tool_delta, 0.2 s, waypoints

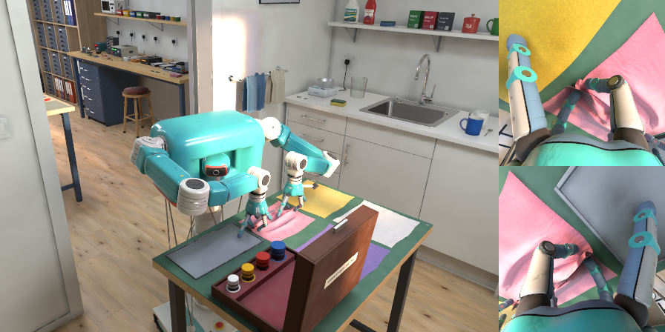R 44 837 1301, -1 100 1, -72 -1 69, 15, tips 0 -16 120, 88 0 115, 0 13 119, -87 0 116. L 196 836 1452, -1 100 1, 73 1 -69, 14, tips 0 15 120, 89 0 115, 0 -12 119, -89 0 115. Base. Camera 847, 1 41 91, 100 -2 0

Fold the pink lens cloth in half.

R500500503500500500495t500503500i494500504m500498500r502500501 L500500502500500500496t500499500i495500503m500501499r505500503 B500500500
